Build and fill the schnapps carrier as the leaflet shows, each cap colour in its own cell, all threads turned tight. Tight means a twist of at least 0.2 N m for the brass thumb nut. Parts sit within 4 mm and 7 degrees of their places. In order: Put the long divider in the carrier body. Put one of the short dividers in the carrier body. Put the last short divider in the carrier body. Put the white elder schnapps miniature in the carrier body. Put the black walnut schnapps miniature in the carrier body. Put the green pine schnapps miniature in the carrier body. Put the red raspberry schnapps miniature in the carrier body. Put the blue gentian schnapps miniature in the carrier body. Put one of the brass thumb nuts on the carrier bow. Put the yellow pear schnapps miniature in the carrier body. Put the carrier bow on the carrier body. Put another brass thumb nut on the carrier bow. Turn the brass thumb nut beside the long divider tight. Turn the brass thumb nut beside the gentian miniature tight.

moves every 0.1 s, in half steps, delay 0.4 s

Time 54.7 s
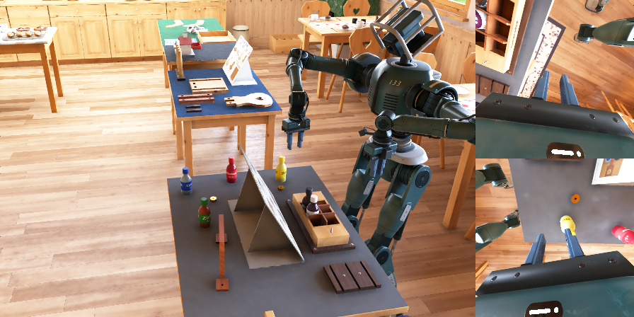C528 R562722685500600500410500457038e569646757 L630714618500600500591500542022e697652583

B493466513
B494467513
B495468512
B495470511
B495472510
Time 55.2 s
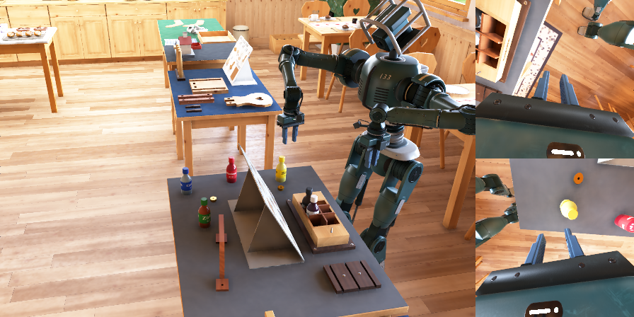C528 R558722700500600500412500452038e561646771 L630714637500600500588500548022e698652603

B495474510
B495475510
B496477509
B496479508
B496481507
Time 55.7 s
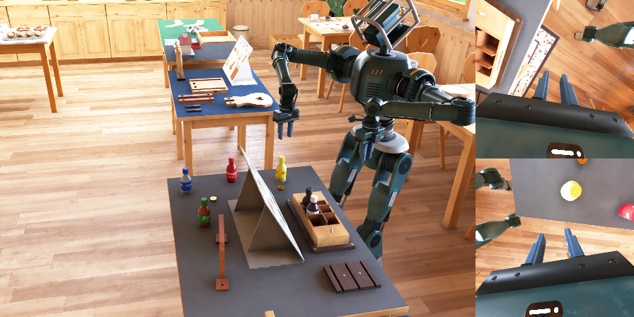C528 R554722710500600500414500449038e554646782 L629714650500600500586500551022e699652621

B497482506
B497485506
B498487505
B498489504
B498491503
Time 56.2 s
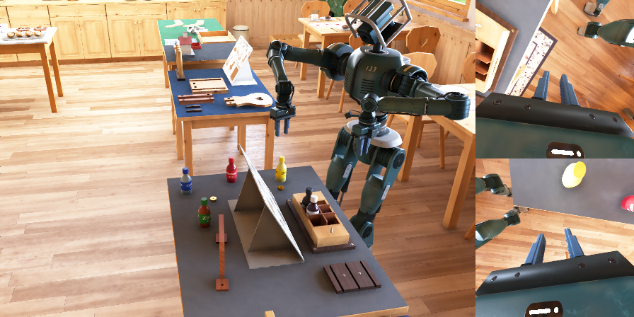C528 R551722718500600500416500446038e548646790 L628714661500600500584500554022e698652634

B499494502
B500497502
B500499501
B500498500
B501495500
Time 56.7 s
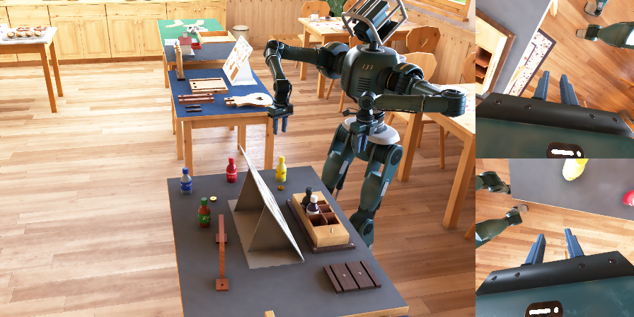C528 R549722722500600500417500444038e545646795 L627714667500600500583500555022e698652641

B503492501
B505489502
B506486503
B507483504
B508480504
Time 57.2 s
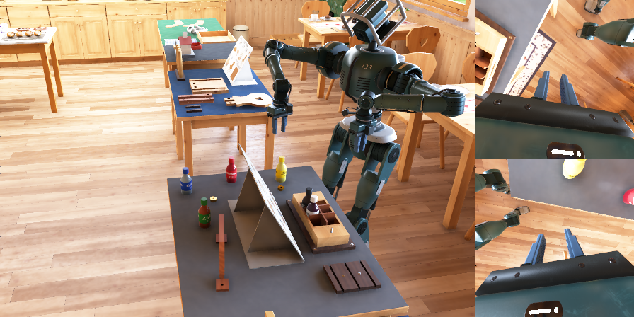C528 R548722723500600500417500444038e544646796 L626714668500600500583500556022e697652643

B509477504
B510474504
B511472505
B512470506
B513468506
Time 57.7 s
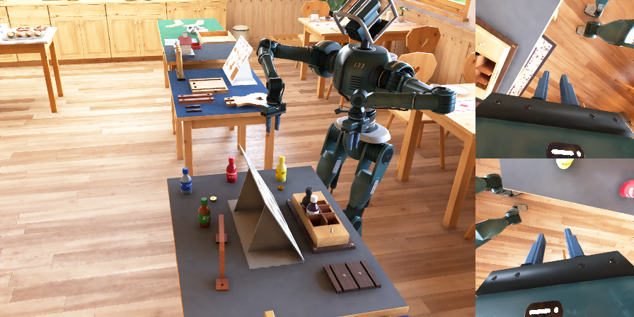C528 R540722727500600500418500443038e536646799 L619714673500600500582500557022e691652648

B514467506
B514465506
B515464506
B515463507
B516462507
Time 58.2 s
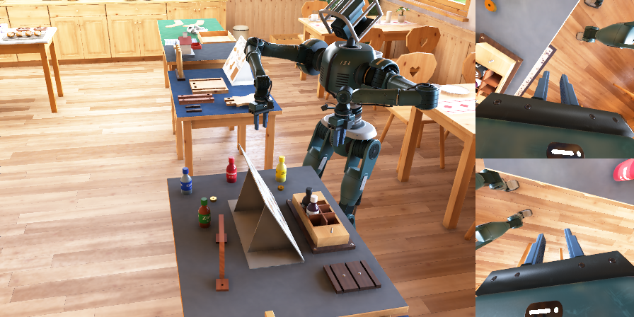C528 R527722735500600500419500441038e522646806 L606714682500600500581500558022e680652658

B516461507
B516461507
B515462507
B515463507
B515463507
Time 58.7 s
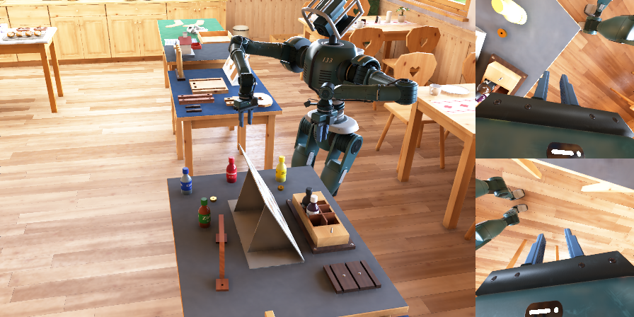C528 R511722742500600500420500440038e502646815 L592714691500600500580500560022e664652670

B515464507
B514465506
B513467506
B513469506
B512471505
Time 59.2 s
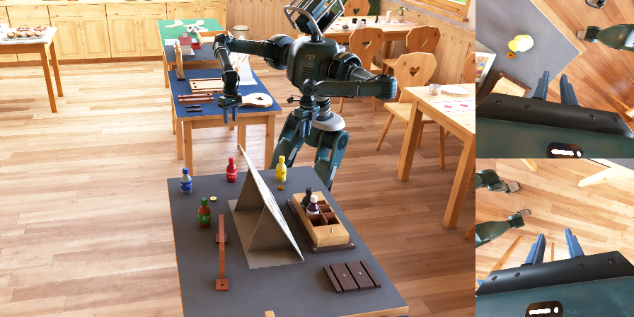C528 R493722751500600500422500437038e482646823 L575714702500600500578500562022e648652683

B511472504
B510475504
B509478504
B508481504
B507484503
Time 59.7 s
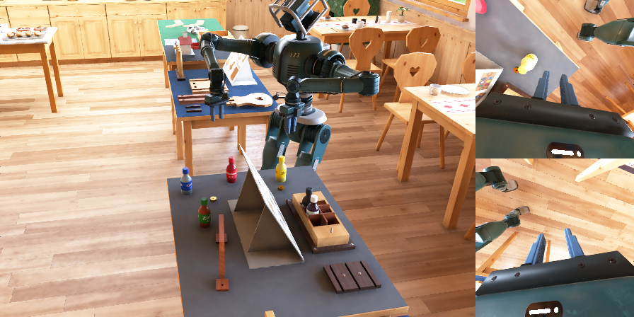C528 R477722758500600500423500436038e465646829 L560714711500600500577500564022e634652693

B505487503
B504490502
B503493501
B502496500
B502498502
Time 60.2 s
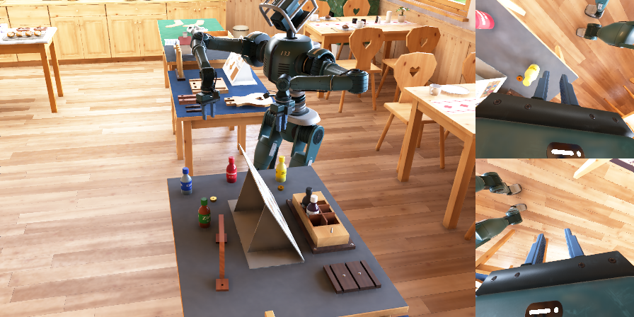C528 R466722762500600500424500435038e454646833 L550714717500600500576500565022e624652700

B508497507
B518495515
B528492522
B537490529
B545488535
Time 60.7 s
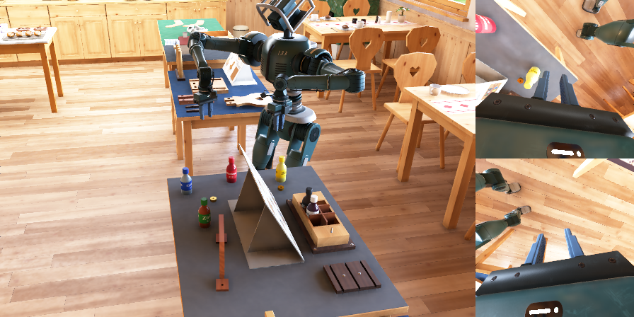C528 R463722763500600500425500434038e450646834 L548714718500600500575500566022e622652702

B552487540
B557485545
B561484548
B563484550
B564484551
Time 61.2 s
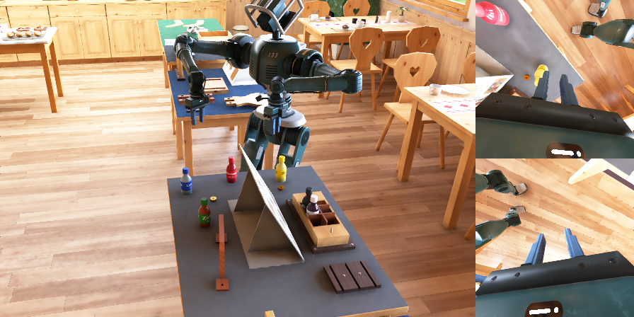C528 R453721743500600500432500426038e435646815 L542714707499600500568501573022e618652699

B564484551
B563485550
B560485548
B555486544
B549487539
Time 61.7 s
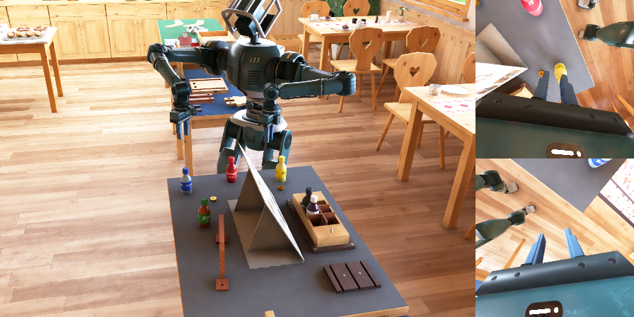C528 R440722705500600500447500415038e409646774 L534714686500600500553500585022e610652693

B542489533
B534491527
B526493521
B516495513
B507498505
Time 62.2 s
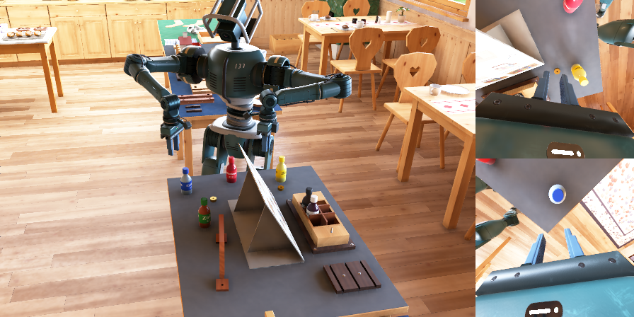C528 R435722669500600500462500407038e392646730 L531714667500600500538500593022e604652686

hold
hold
hold
hold
R486498515 L489480491500488503524
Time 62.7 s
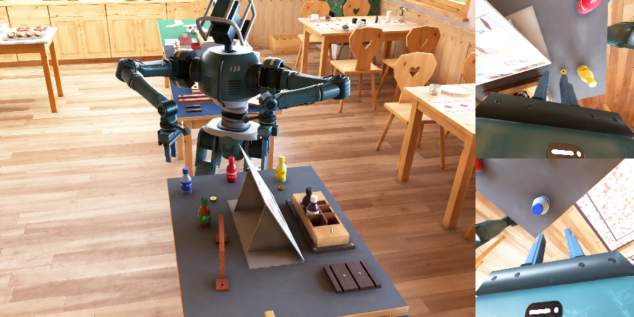C528 R435722657500600500468500405038e388646712 L530714660500600500533500595022e602652683

R471494536 L478458479501472504500
R454490556 L465432469500456507500
R440488571 L452414458500444510500
R431486582 L443408452501436512500
R429486583 L438414446499434513500e450452472
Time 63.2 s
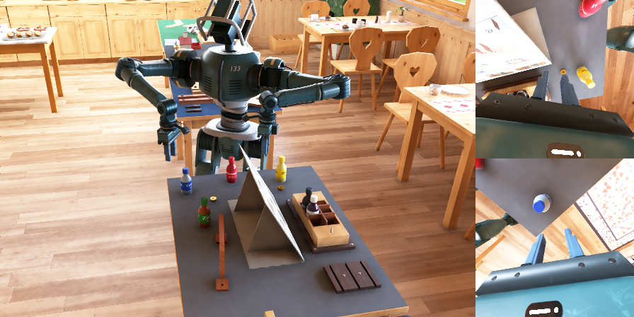C528 R433721660500600500468500405038e386646714 L529711659498600500526501596029e602652683

R429486583 L430436434497434512500
R429486586e453502606 L420462424495432511500
R431486585 L417492419493430510500
R433486581 L417520419490432510500
R438488572501498502500 L425550424489432508500
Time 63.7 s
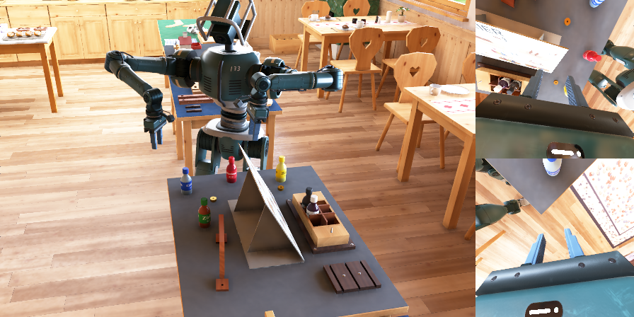C528 R416718680501600499467499405038e370644734 L514689646489599496470501596046e592642676

R449490559 L431572429487432507500
R467498539 L439584433486434505500e414512471
R479504522 L444590437487436502500e410520474
R490506510 L445592438487436502500
R497502502 L446592443485436503500
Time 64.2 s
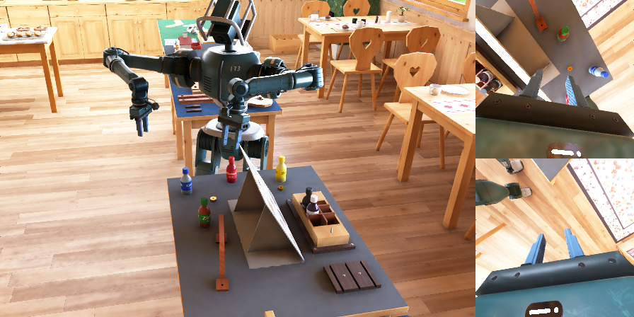C528 R398714702500600499468499405038e360649764 L492693625488597481418501557046e571637665

L452582448487444502500
L462570458490454503500
L477554475492470503500
L492540489496486501500
L499522496
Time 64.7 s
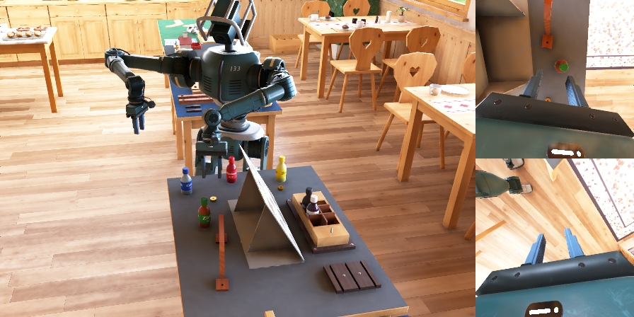C528 R394714706500600500468500405038e359652773 L476716609502594466400502499046e545645659

hold
L502502499
hold
hold
hold
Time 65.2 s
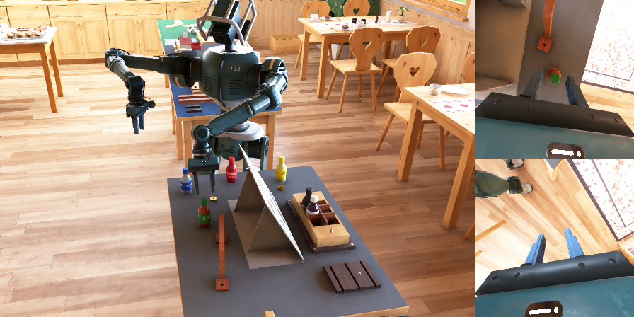C528 R394714706500600500468500405038e359652773 L471727604507593464402500480046e531654658

L498518501
L497534500
L497542500
L498542501
L500536500
L500528500500502500460
L500514500500502500460
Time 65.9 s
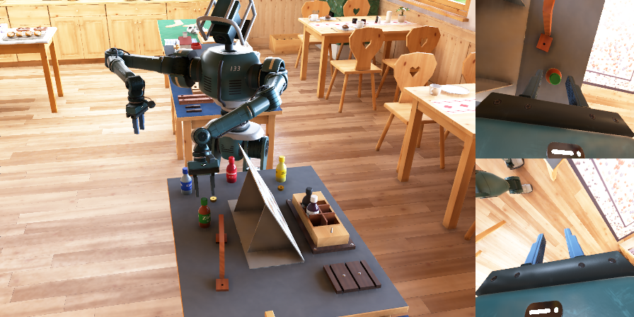C528 R394714706500600500468500405038e359652773 L471731604507593464402500480046e530656658

L500506500500500500460
hold
hold
hold
L502496499
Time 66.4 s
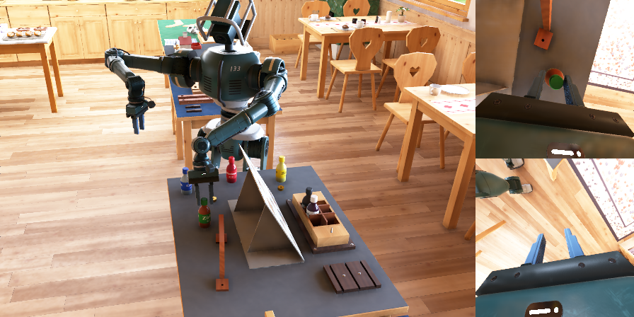C528 R394714706500600500468500405038e359652773 L471739604507593464402500481032e529661658

L503474500
L504446499
L516414498
L530392498
L539380496e550430504
L542380497e547428510
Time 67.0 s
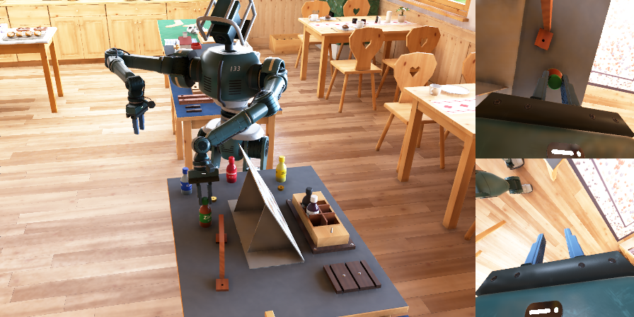C528 R394714706500600500468500405038e359652773 L471739604507593464402500481024e530660658

L542378497e544438513
L542378497e541446515
L541380495e535448517
L543380494
L545380494
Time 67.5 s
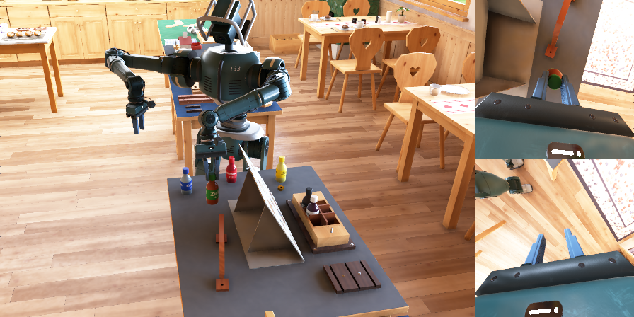C528 R394714706500600500468500405038e359652773 L480709603507593463402500481024e541643659

L551386495
L570402494
L592424490
L611458489
L619490488
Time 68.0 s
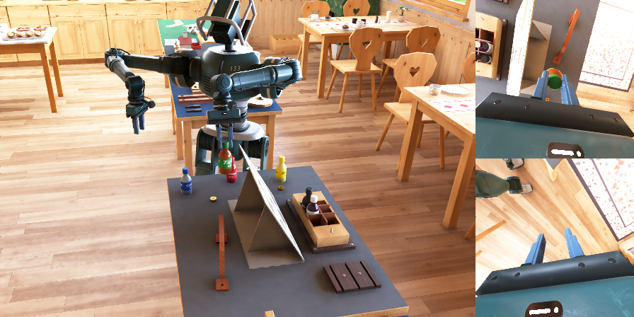C528 R394714706500600500468500405038e359652773 L492676601507593464402500481024e550630664

L621520486
L615542488e584528523
L602568490e575534522
L589584493
L581594493
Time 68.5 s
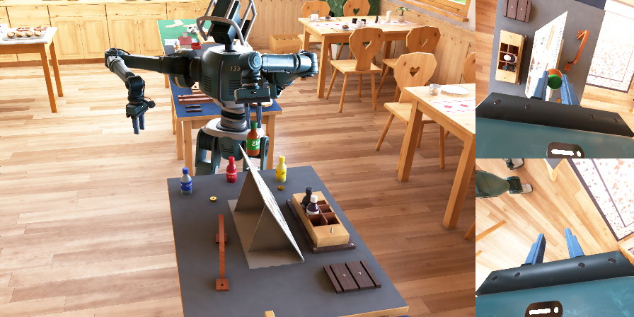C528 R394714706500600500468500405038e359652773 L514659599507593463402500481024e568626669

L581596493
L580596494
L579594493
L579596493
L579594493
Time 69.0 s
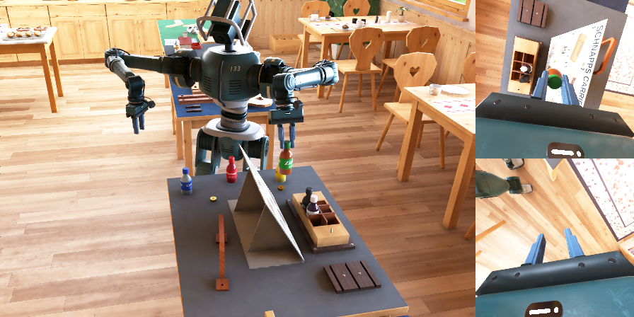C528 R394714706500600500468500405038e359652773 L543676596507593463402500481024e588637675

L571584496
L559572497e513522508
L538554497e506510505
L516536498
L503518500
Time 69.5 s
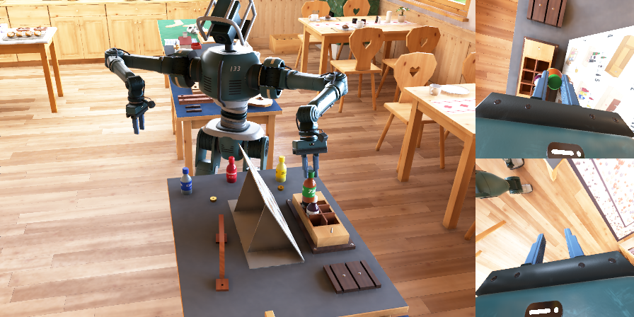C528 R394714706500600500468500405038e359652773 L567706593507593463402500481024e599650680

hold
hold
hold
hold
L500498500
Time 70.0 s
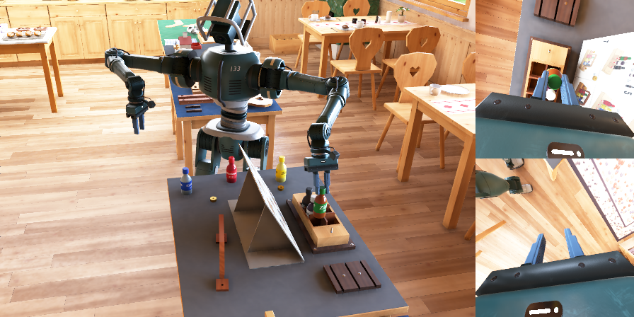C528 R394714706500600500468500405038e359652773 L576719592507593463402500481024e601653681

L498500497
L497504492
L495506494
L495506494
L498506497
L500508500
L500508500
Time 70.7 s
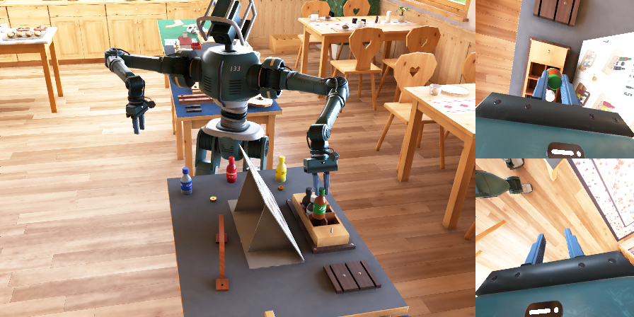C528 R394714706500600500468500405038e359652773 L576720592507593463402500481024e600654680

L500508500
L500508500
L500510500
L500510500
L501508502
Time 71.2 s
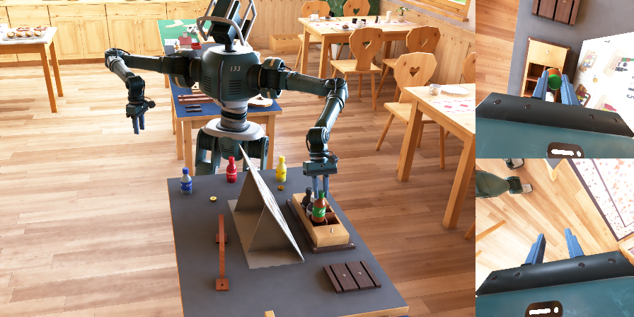C528 R394714706500600500468500405038e359652773 L575723591507593463402500481024e599654679

L501508502
L500508500
L500508500
L498506501
L498504501
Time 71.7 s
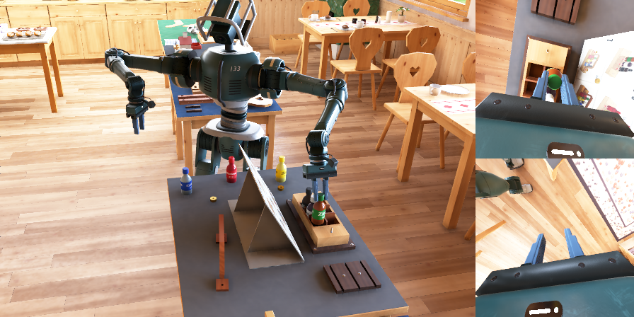C528 R394714706500600500468500405038e359652773 L575725591507593463402500481024e599655679

hold
hold
L500514500
L500528500
L501530502
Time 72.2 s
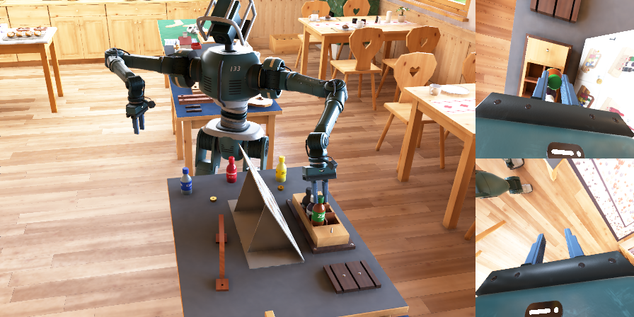C528 R394714706500600500468500405038e359652773 L575728591507593463402500481024e598656679

L500526500
L500520500
L500516500500500500514
L500508500
hold
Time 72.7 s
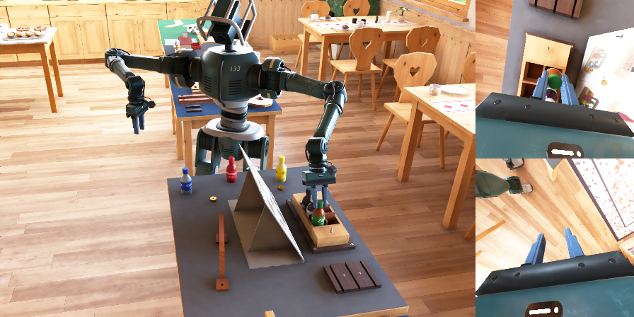C528 R394714706500600500468500405038e359652773 L575733591507593463402500481024e598657678

hold
L501498502
L501478502
L498454504500502500508
L485434521500512500500
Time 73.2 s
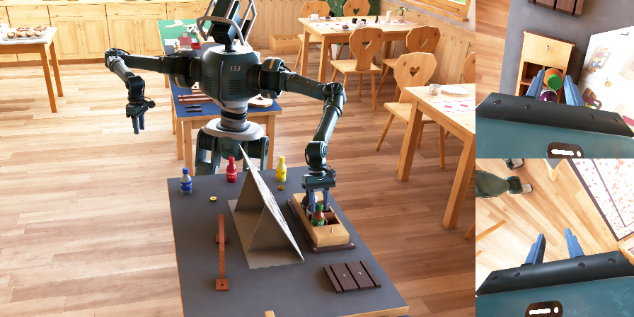C528 R394714706500600500468500405038e359652773 L575736591507593463402500481038e597659677

L471428546503526500500
L457452573504540499500
L443484595506552498500
L436500606506558498500
L434504607506560498500
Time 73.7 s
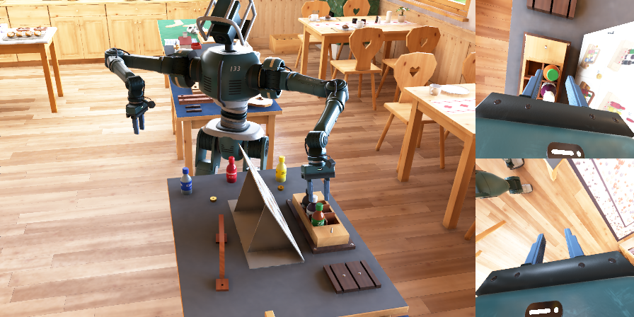C528 R394714706500600500468500405038e359652773 L574727593506593463401500485046e600656680

L434506607507560500500
L430506605507558500500
L426506603506560498500
L425506601506560498500
L421504599506560498500e495492494
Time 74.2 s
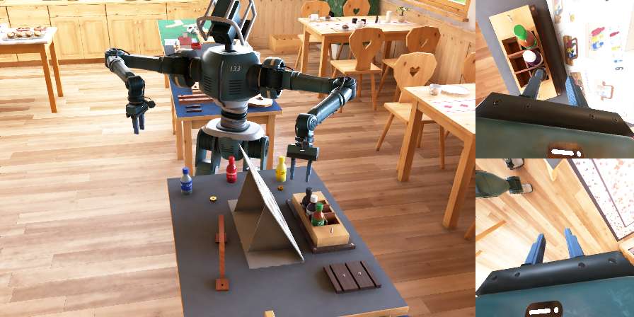C528 R394714706500600500468500405038e359652773 L559721618491594467405502532046e611658694

L416504595505560496500e486486478
L414506589503560498500e475480462
L412506586502560496500
L411502582504558495500
L409504578504558495500
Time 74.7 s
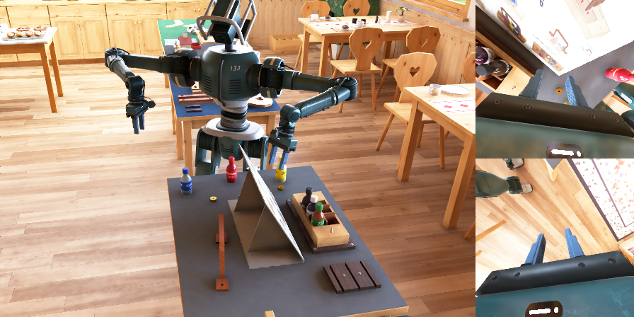C528 R394714706500600500468500405038e359651772 L537722648478596482441501581046e613659698

L408504577502558496500
L409504576502556496500
L419502566502550496500e398474431
L433504554500542497500e410480447
L457512533502526499500e435496468
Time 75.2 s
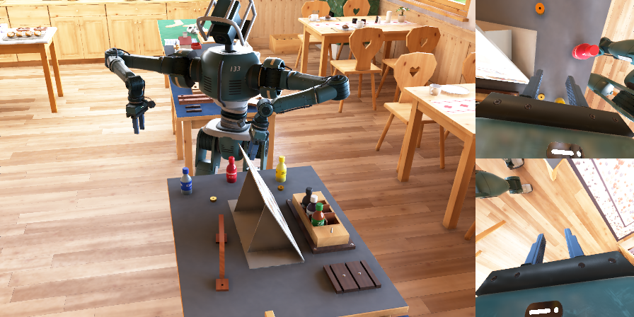C528 R394714706500600500468500405038e359652773 L513723671477597497494501600046e601652682

L478520518501514502500
L492516506
L498506501500500500500
hold
hold
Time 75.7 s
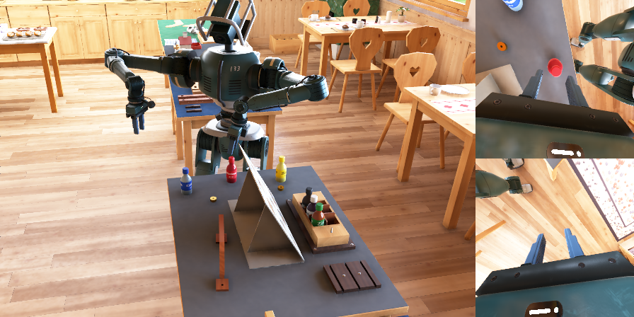C528 R394714706500600500468500405038e359652772 L495726685481598507531500595046e576647665

L500516500
L500534503
L500542503
L500540500
L501534502
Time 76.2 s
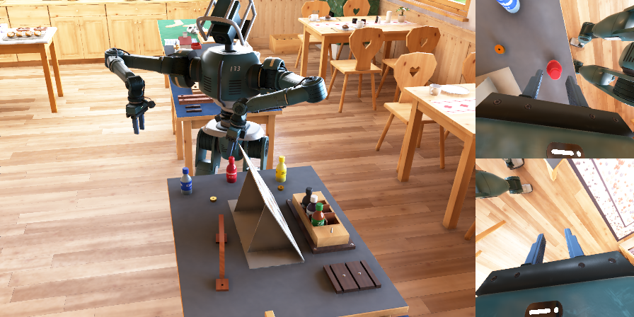C528 R394714706500600500468500405038e359652773 L495727686481598506532500595046e574648664

L500528500500500500460
L500516500500500500460
L500504500500500500460
L501500502500500500462
hold
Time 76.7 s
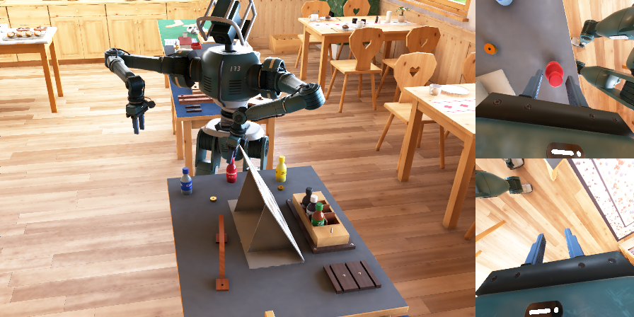C528 R394714706500600500468500405038e359652773 L495738686481598507532500595046e572654662

hold
L502496499
L505476496e506480505
L513452491500496500500e525466514
L538438475500484500500e569466534
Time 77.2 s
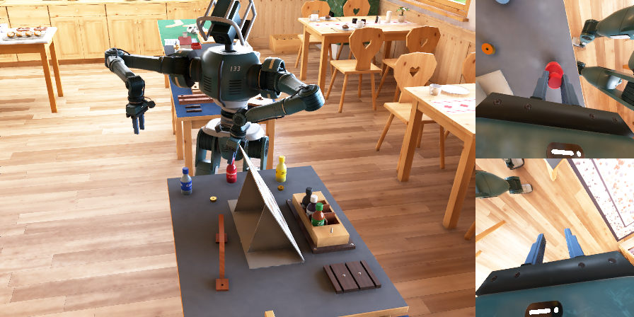C528 R394714706500600500468500405038e359652773 L495739686480598507532500595024e572656662

L567430459501474502500e601474560
L582428450500470500500
L588432448500468500500
L587434447500466500500
L589432445500466500500
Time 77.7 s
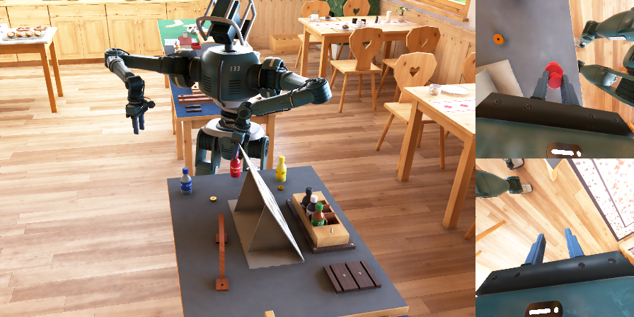C528 R394714706500600500468500405038e359652773 L501728682480598505524499597024e579650666

L589432445500466500500
L591434444499466498500
L591434444499466498500
L589434443500466500500
L591438439500466500500
